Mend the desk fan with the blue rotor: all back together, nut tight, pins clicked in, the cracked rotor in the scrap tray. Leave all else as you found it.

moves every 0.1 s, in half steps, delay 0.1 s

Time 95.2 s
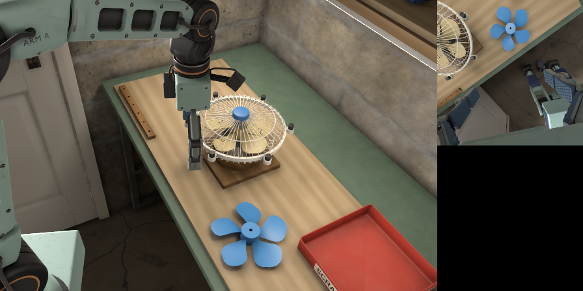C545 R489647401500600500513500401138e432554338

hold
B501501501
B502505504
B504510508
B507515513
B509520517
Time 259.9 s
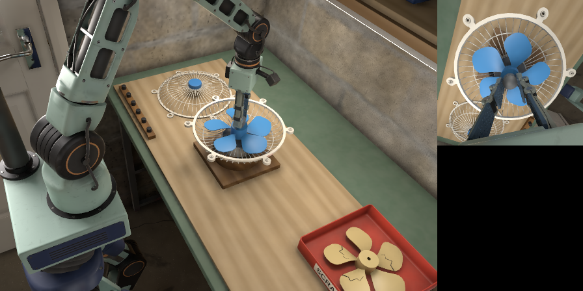C545 R520686468500600500463500407030e461566426

R500502500500618500500
R500502500500618500500
R500502500500620500500
R500502500500620500500
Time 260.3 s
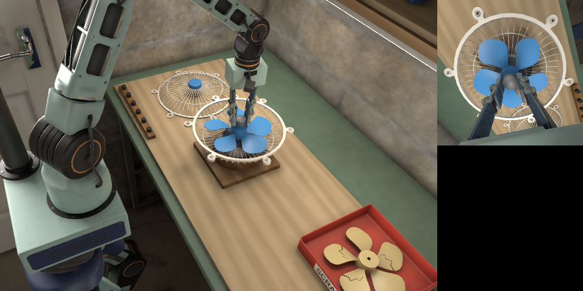C545 R520686468500600500402500481030e457566431

R500502500500618500500
R500502500500608500500
R500502500500592500500
R500502500500556500500
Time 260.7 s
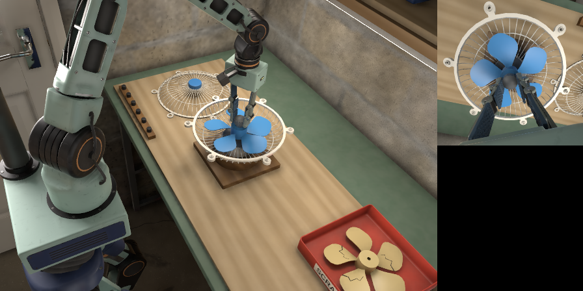C545 R520686468500600500421500562030e453568436

hold
hold
hold
R500502500500492500516
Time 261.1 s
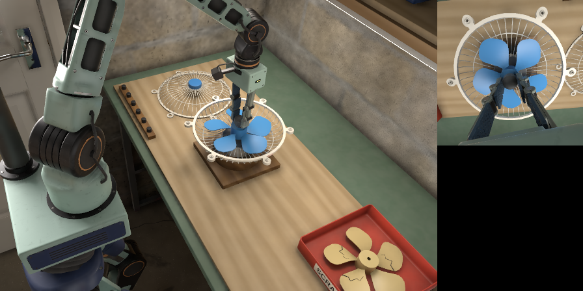C545 R520686468500600500439500579030e452568438

R500502500500478500500
R500502500500448500500
R500500500500418500500
R500500500500396500500
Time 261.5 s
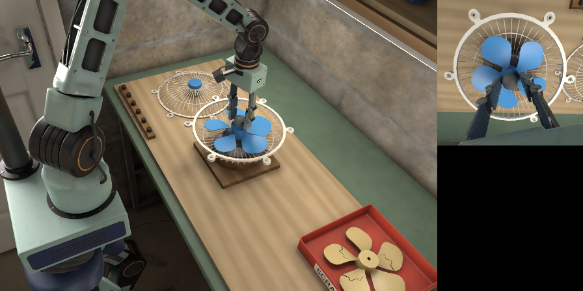C545 R520686468500600500425500566046e453568437

R500498500500388500500
R500498500502384500500
R500500500502384500500
R500500500500386500500
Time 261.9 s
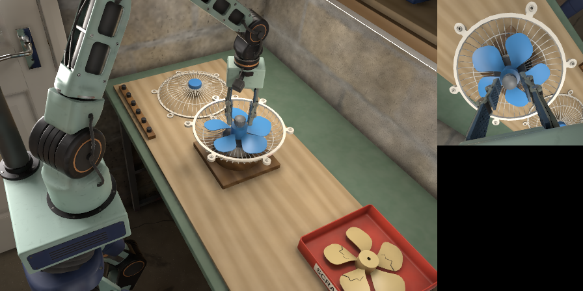C545 R520686468500600500400500491046e457566431

R500500500500386500500
R500500500500382500500
R500500500500384500500
R500500502500384500500
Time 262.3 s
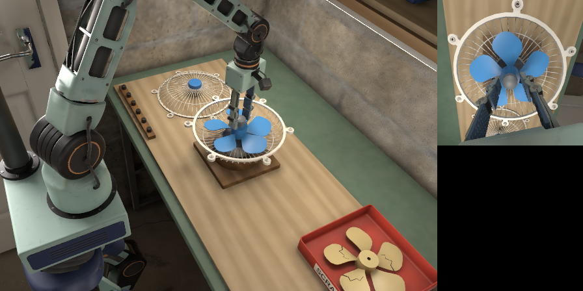C545 R520686468500600500442500418046e460566427

R500500500500384500500
R500500500500384500500
R500500500500384500500
R500500500500384500500
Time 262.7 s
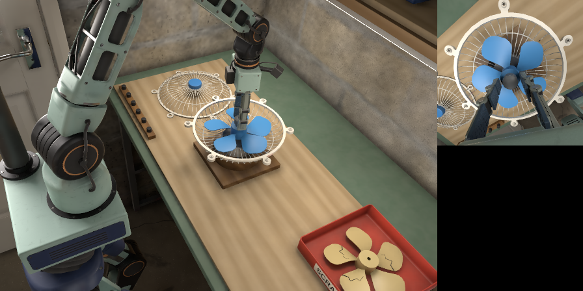C545 R520686468500600500525500403046e464565423

R500500498500384500500
R500500498500384500500
R500500500500384500500
R500500502500384500500
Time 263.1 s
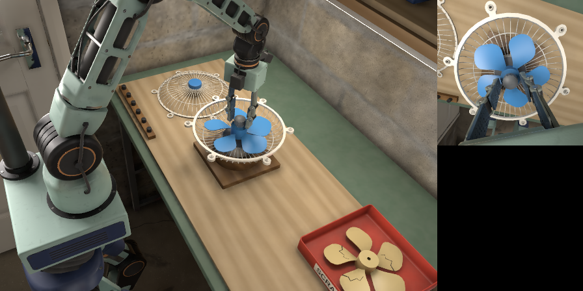C545 R520686468500600500590500457046e467566419

R500500500500384500500
R500500500500384500500
R500500500500386500500
R500500500500384500500
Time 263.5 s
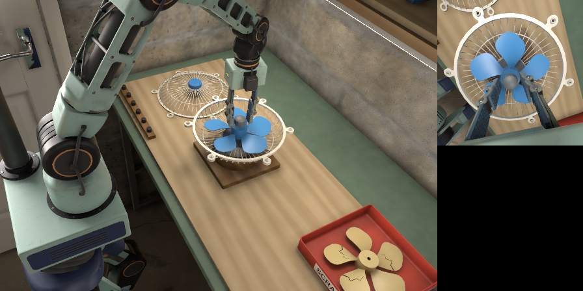C545 R520686468500600500591500541046e471566414

R500500500500386500500
R500500500500384500500
R500500500500384500500
R500500500500384500500
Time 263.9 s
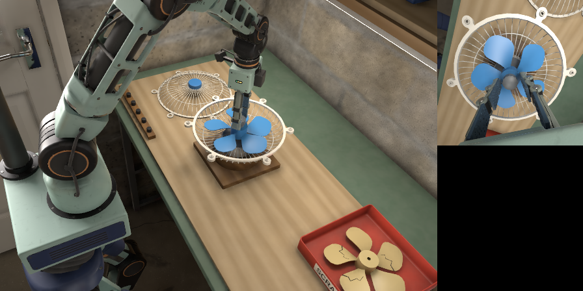C545 R520686468500600500528500596046e475568410

R500500500500386500500
R502500500500396500500
R500500500500412500460
R500500500500442500460
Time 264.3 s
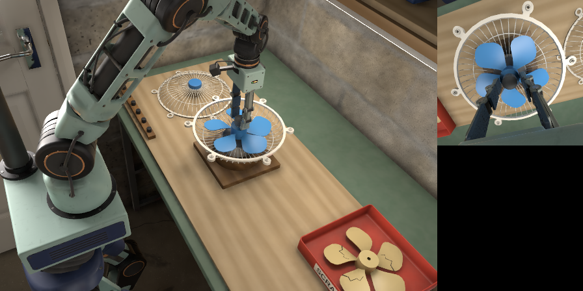C545 R520686468500600500456500590046e480570405

R500500500500472500460
R500500500500490500464
hold
hold
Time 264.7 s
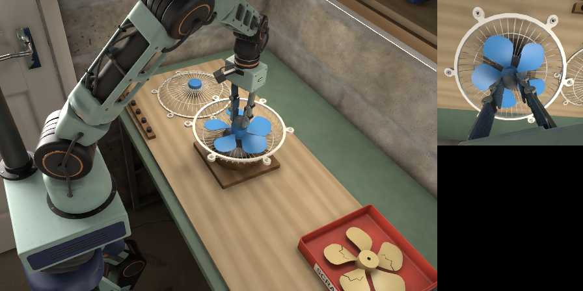C545 R520686468500600500426500567030e482571403

hold
hold
R500500500500538500500
R500502500502576500500
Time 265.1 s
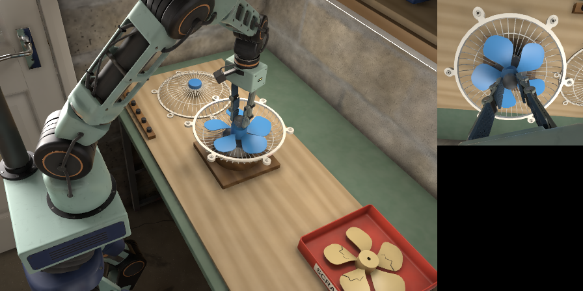C545 R520686468500600500426500567030e482571403

R500502500500600500500
R500502500500612500500
R500502500500618500500
R500502500500618500500
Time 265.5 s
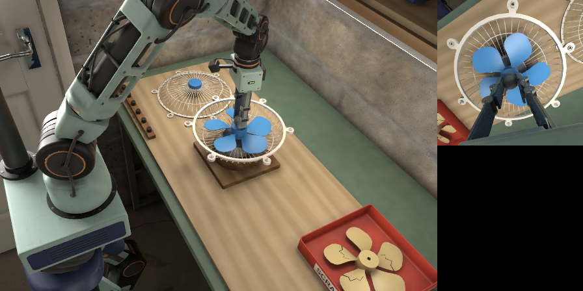C545 R520686468500600500486500599030e477569407

R500502500502618500500
R500502500502620500500
R500502500500620500500
R500502500500620500500
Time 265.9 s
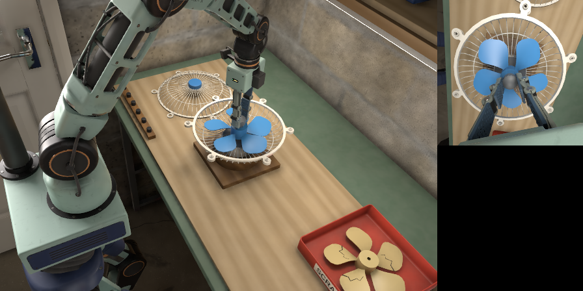C545 R520686468500600500567500574030e473567412

R500502500500618500500
R500502500500618500500
R500502500500618500500
R498502500500618500500
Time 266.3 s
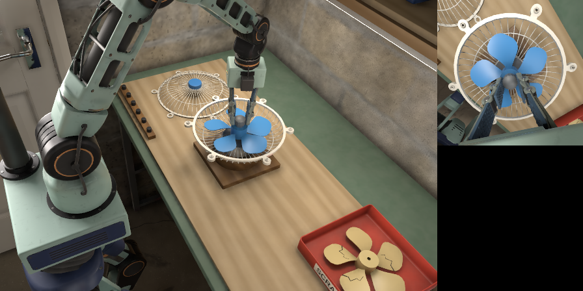C545 R520686468500600500600500494030e469566417

R498502500500618500500
R498502500500620500500
R500502500500618500500
R500502500500618500500
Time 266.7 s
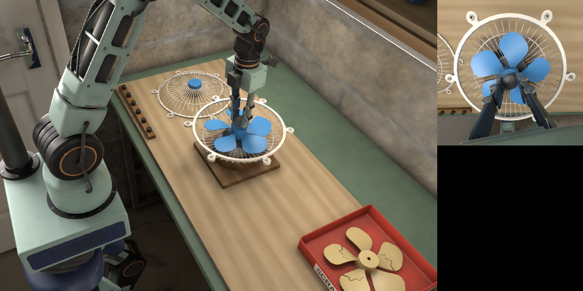C545 R520686468500600500558500419030e465565421

R498502500500618500500
R498502500500618500500
R498502500500618500500
R498502500500618500500
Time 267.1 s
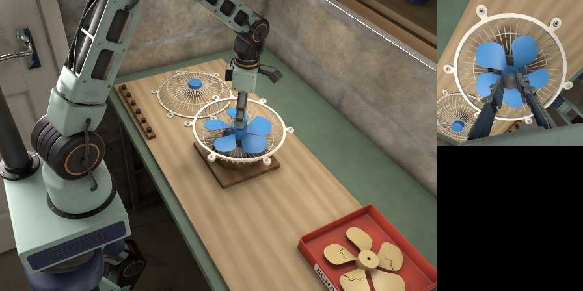C545 R520686468500600500474500404030e461565426

R498502500500620500500
R498502500500620500500
R498502500500620500500
R498502500500618500500
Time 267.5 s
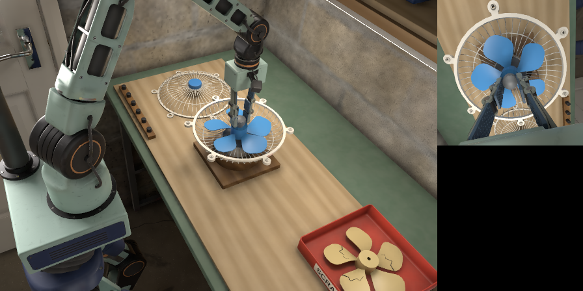C545 R520686468500600500414500450030e458566430

R498504500500618500500
R498504500500616502500
R500504502500608502500
R498504502500592500500
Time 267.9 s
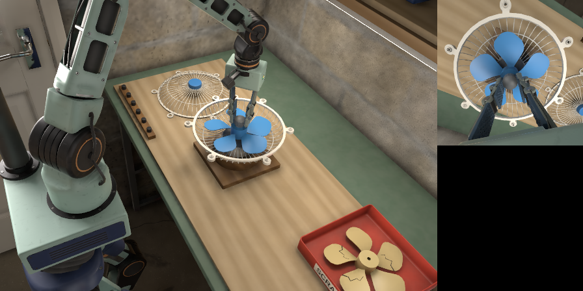C545 R520686468500600500406500535030e454567435

R498504502500556500500
hold
hold
hold
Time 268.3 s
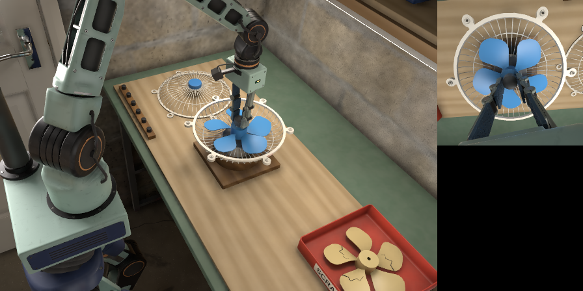C545 R520686468500600500439500579030e452568438

R500500500500500500500
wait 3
R500502500500492500516
R500502500500478500500
R500502500500448500500
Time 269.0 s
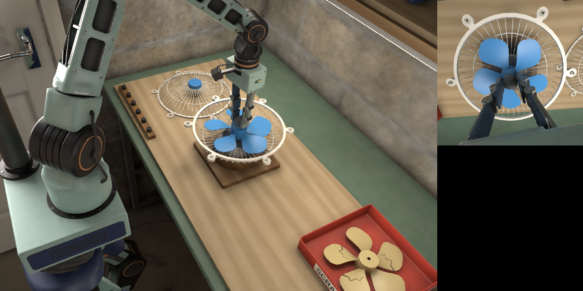C545 R520686468501600500437501578033e452568438

R500500500500418500500
R500500500500398500500
R502500500500388500500
R502500500500384500500
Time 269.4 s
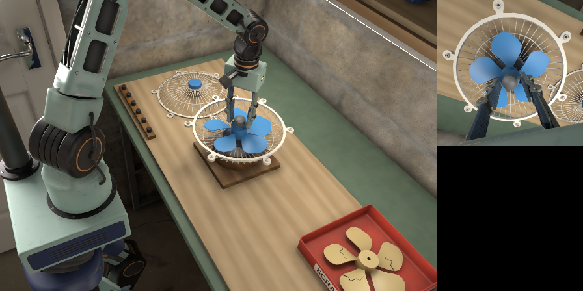C545 R520686468500600500406500534046e454567435

R500500500500384500500
R500500500500384500500
R500498500500384500500
R500498500500384500500
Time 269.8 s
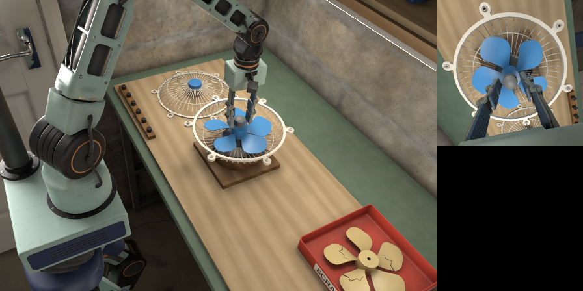C545 R520686468500600500413500450046e458566430

R500500500500384500500
R500500500500384500500
R500500500500386500500
R500500500500384500500
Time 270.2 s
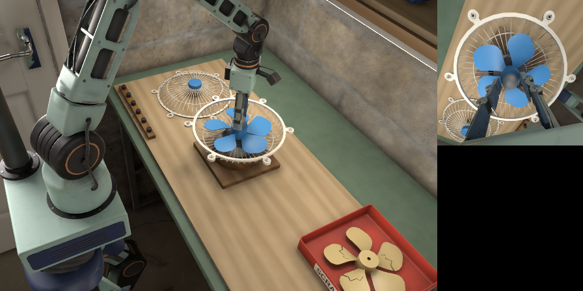C545 R520686468500600500472500404046e462565425

R500500500500384500500
R500500500500386500500
R500500498500386500500
R500502498500384500500
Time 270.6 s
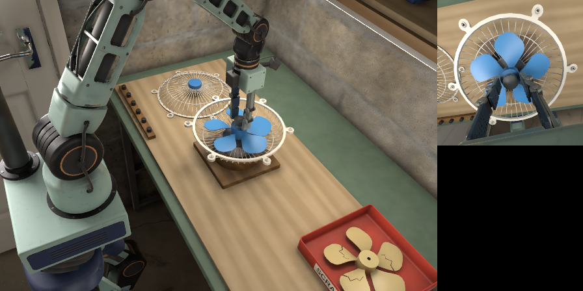C545 R520686468501600500564500423046e465565421

R500500500500384500500
R500500500500384500500
R500500500500386500500
R500500500500384500500
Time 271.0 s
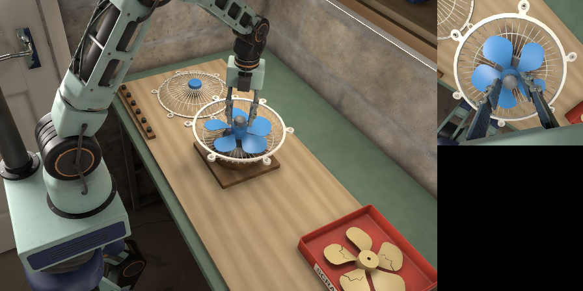C545 R520686468500600500600500498046e469566416

R500500500500384500500
R500500500500386500500
R500500500500386498500
R500500500500384498500
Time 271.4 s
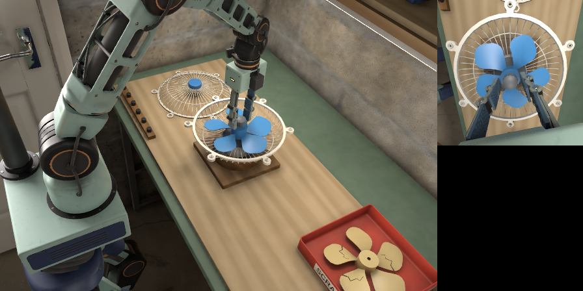C545 R520686468500600500566500575046e473567412

R500500500500384500500
R500500500500384500500
R500500500500386500500
R500500500500396500500
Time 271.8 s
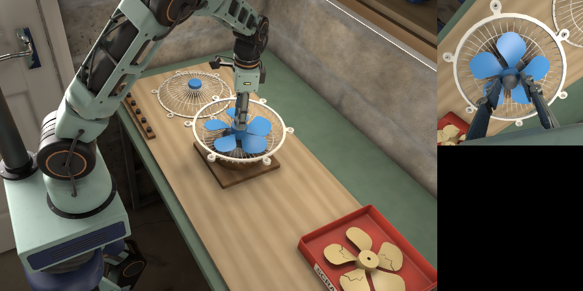C545 R520686468500600500496500600046e478569407

R500500500500410500460
R500500500500442500460
R500500500500472500460
R500502500500490500467
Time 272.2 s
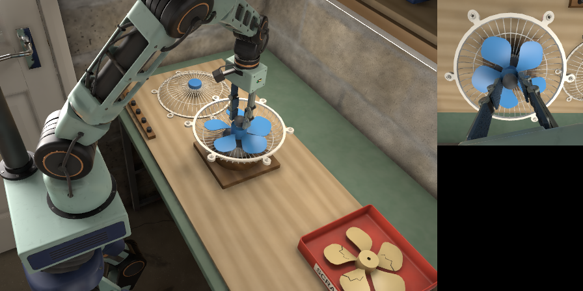C545 R520686468500600500429500571034e482571403

hold
hold
R500502500500538500500
R500502500500576500500
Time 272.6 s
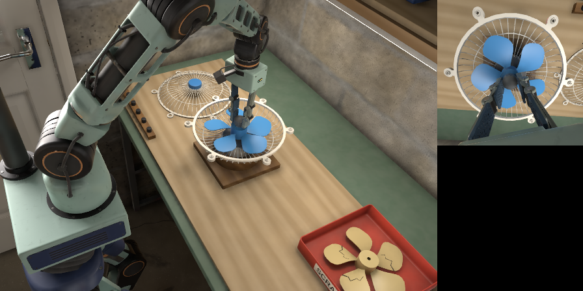C545 R520686468500600500426500567030e482571403

R500502500500598500500
R500502500500608500500
R500502500500614500500
R500502500500614500500
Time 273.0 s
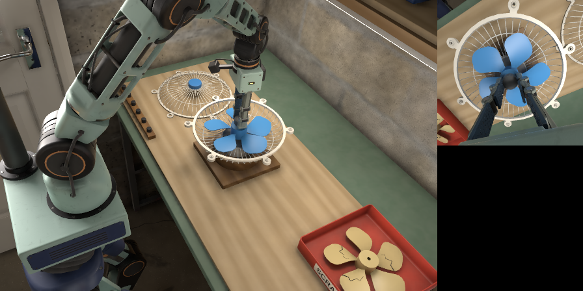C545 R520686468500600500484500599030e478569407

R500502500500614500500
R500502500500614500500
R500502500500614500500
R500502500500614500500
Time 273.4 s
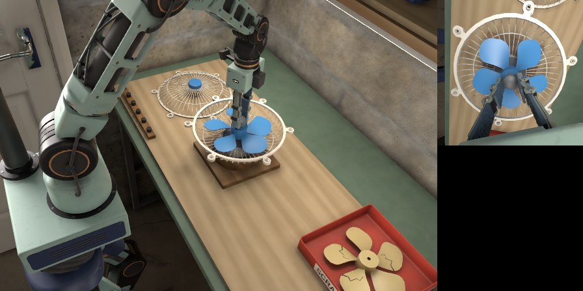C545 R520686468500600500564500577030e473567412

R500502500500614500500
R500502500500614500500
R500502500500616500500
R500502500500616500500
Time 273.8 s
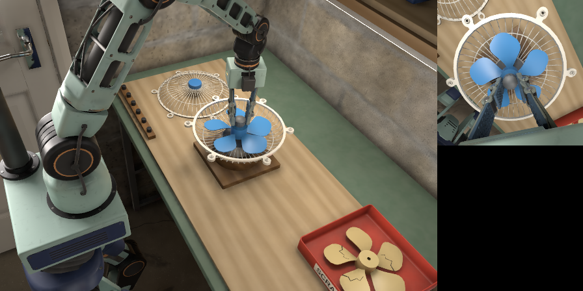C545 R520686468500600500599500514030e469566417

R500502500500612500500
R500502500500612500500
R500502500502614500500
R498502500502614500500
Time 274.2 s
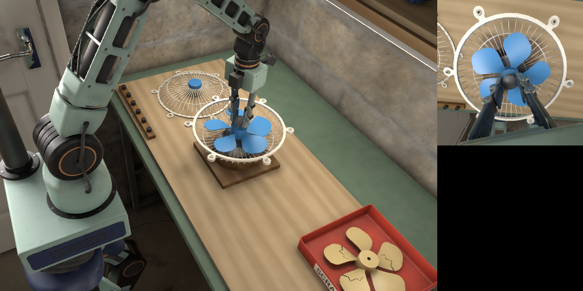C545 R520686468500600500568500426030e466566421

R498502500500616500500
R498502500500614502500
R500502500500614500500
R498502500500616500500
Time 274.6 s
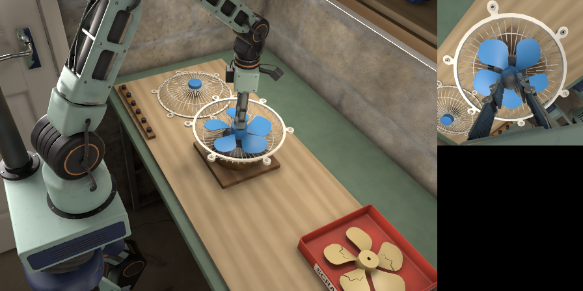C545 R520686468500600500489500401030e462566425

R498502500500614500500
R500502500500614500500
R500502500500614500500
R500502500500614500500
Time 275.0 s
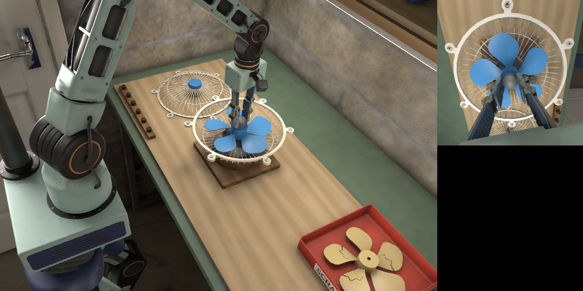C545 R520686468500600500418500443030e459566429

R500502500500614500500
R500502502500614500500
R500504502500608500500
R500504500500596500500
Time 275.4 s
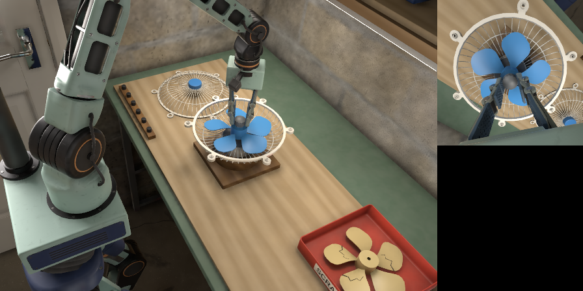C545 R520686468500600500403500524030e455567434

R500502500500582500500
R500502502500568500500
R500502500500542500500
hold
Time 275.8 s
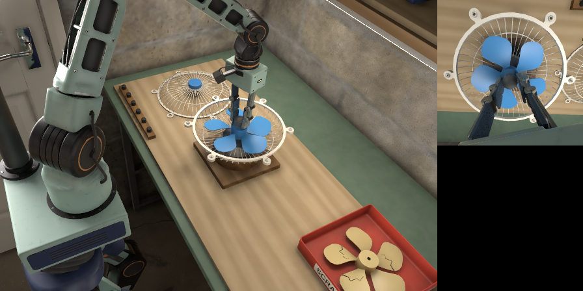C545 R520686468500600500429500570031e452568438

R500502500500506500500
hold
R500502500500502500515
R500502500500496500500
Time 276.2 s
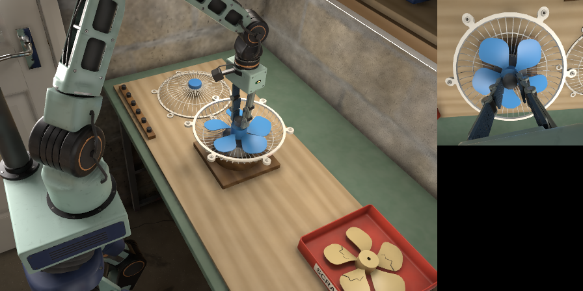C545 R520686468500600500438500578031e452568438

R500502500500482500500
R500500500500450500500
R500498500500424500500
R502498500500440500500
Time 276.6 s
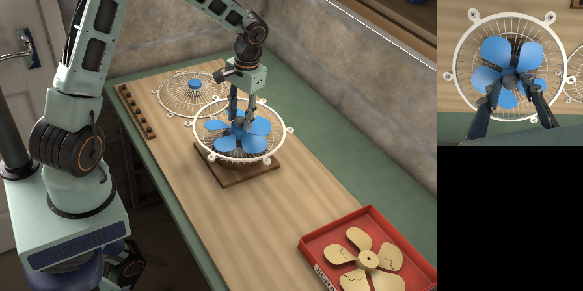C545 R520687468500600500425500566046e453568437

R500500500500464500500
R500500502500452500500
R500500500500434500460
R500498500500446500460
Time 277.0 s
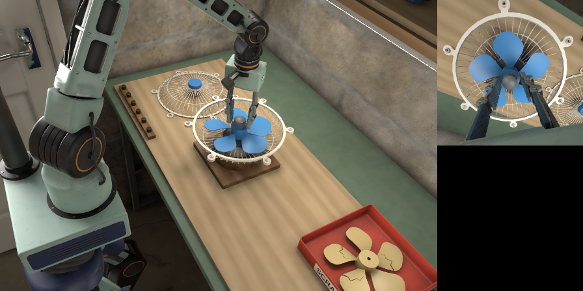C545 R520686468500600500405500530046e455567435

R500500500500472500460
R500500500500488500462
hold
hold
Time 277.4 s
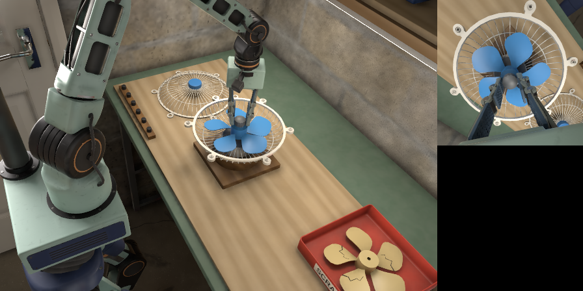C545 R520686468500600500400500504031e456567433

hold
hold
R500502500500532500500
R500502500500566500500
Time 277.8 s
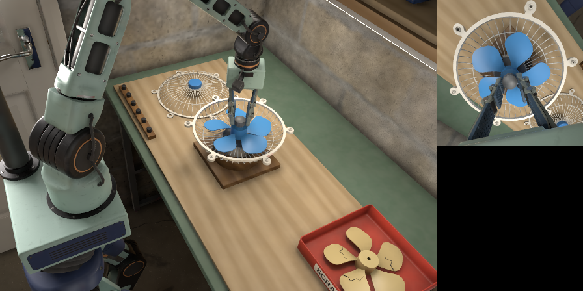C545 R520686468500600500400500504031e456567433

R500502500500580500500
R500502498500582500500
R500502500500582500500
R500502502500578500500
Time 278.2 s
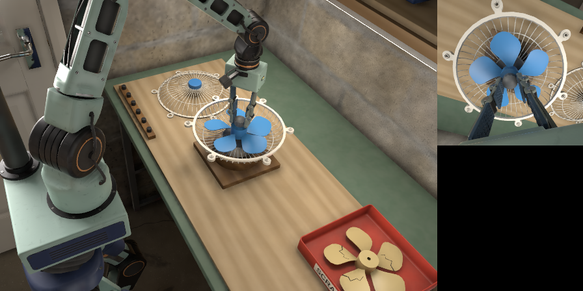C545 R520686468500600500414500551031e454568436

R500502500500550500500
R498502498500522500500
hold
hold
